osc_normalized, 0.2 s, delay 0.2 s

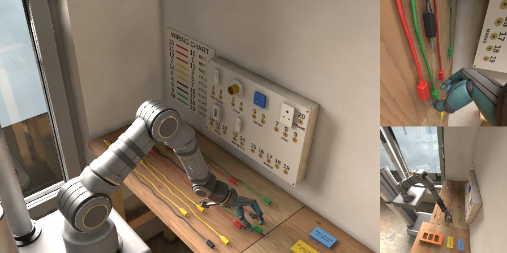R 527 -143 20, -1 -72 -69, 100 -2 0, 17, tips 13 19 104, 13 60 105, 5 36 62. Base. Camera -183 -690 993, 52 64 -57, 77 -63 0

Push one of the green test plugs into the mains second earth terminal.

[-0.003, 0.029, 0.116, 0.000, 0.001, 0.014, 0.69, 0.001, 0.026, 0.000, 0.000, -0.019, 0.000, 0.000, 0.000, 0.000, 0.000, 0.000, 0.000]
